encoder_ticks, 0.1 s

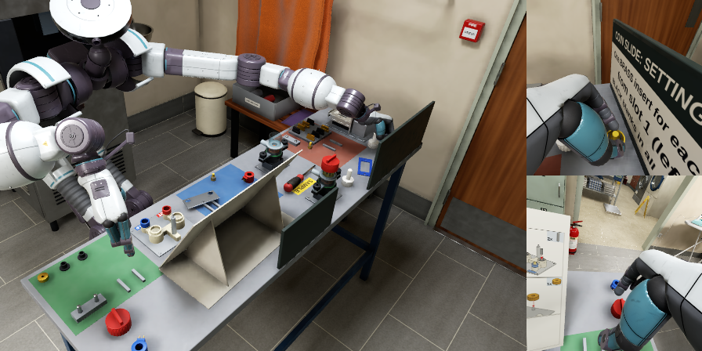R joints 130 79 -77 114 65 -89 78, 703 -487 189, 12 14 -98, 73 -68 -1, 44, tips 21 14 153, 22 102 155, 9 55 93. L joints 120 34 -83 44 43 -62 110, 1112 489 55, 55 -12 -83, -23 -97 0, 7, tips 22 -38 153, 24 -76 155, 8 -54 93. Torso joints 327. Base. Camera 1272 -976 915, -34 72 -60, 88 47 6
3527,2945,1169,3340,2787,1038,2934,44,21,14,153,22,102,155,9,55,93,3411,2435,1100,2553,2540,1346,3294,7,22,-38,153,24,-76,155,8,-54,93,327,0,0,2048

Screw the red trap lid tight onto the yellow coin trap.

3491,2952,1157,3288,2747,1058,2870,44,21,14,153,22,102,155,9,55,93,3411,2435,1100,2552,2541,1347,3293,2,21,-41,153,24,-72,155,8,-54,93,327,0,0,2048
